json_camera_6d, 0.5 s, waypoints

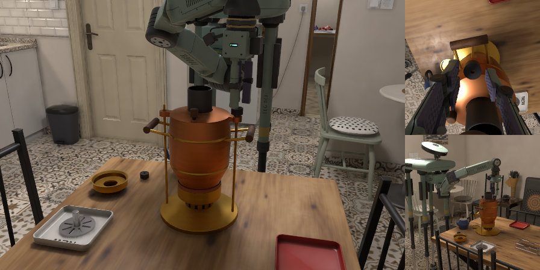R 80 -86 818, -1 93 36, -41 32 -86, 37. Base. Camera 522, 1 -94 -35
{"arm": {"position": [0.080, -0.086, 0.818], "rotation": [0.914, 0.154, -0.376, -0.406, 0.322, -0.856], "gripper": 0.037}, "base": [0.000, 0.000, 0.000]}

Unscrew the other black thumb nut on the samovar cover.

{"arm": {"position": [0.080, -0.069, 0.825], "rotation": [0.914, 0.153, -0.375, -0.405, 0.322, -0.856], "gripper": 0.018}, "base": [0.000, 0.000, 0.000]}
